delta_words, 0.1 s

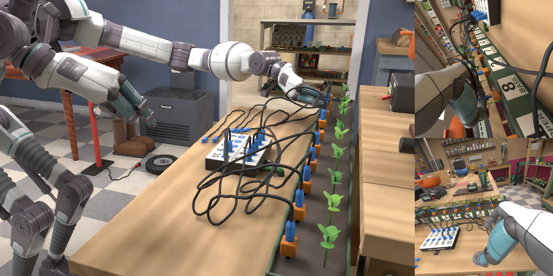R -148 213 662, 39 76 52, 81 -1 -59, 50, tips 21 9 154, 21 106 155, 9 55 93. L 354 293 1030, 91 32 -26, 26 4 96, 0, tips 23 -43 133, 27 -69 136, 8 -55 79. Base. Camera 409, 0 37 93, 100 0 0

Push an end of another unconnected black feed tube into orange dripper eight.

R right 0 close 1t501500500m500500499 L right 1 down 3 tipnear 1 open 1t504478488i505521486m500500500 B500500500
